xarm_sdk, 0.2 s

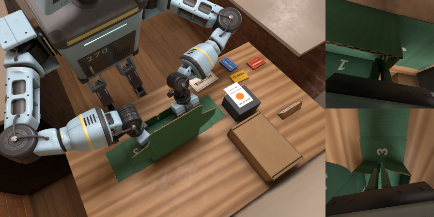R 459 -91 856, 10 2 -99, -98 -16 -10, 9. L 496 137 818, 53 -5 -84, 8 100 0, 7. Base. Camera 765 -144 1668, -42 23 -88, 57 82 -6
right.set_servo_cartesian([459.4, -90.8, 855.6, -174.2, 0.0, -81.0])
right.set_gripper_position(70)
left.set_servo_cartesian([496.1, 136.8, 818.5, -179.7, 32.5, 175.4])
left.set_gripper_position(52)
base.move(0.0, 0.0, 0.0)

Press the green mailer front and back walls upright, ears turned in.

right.set_servo_cartesian([459.7, -91.7, 849.8, -174.6, -0.1, -81.1])
right.set_gripper_position(79)
left.set_servo_cartesian([496.2, 140.9, 812.5, -179.7, 32.5, 175.4])
left.set_gripper_position(65)
base.move(0.0, 0.1, 0.0)
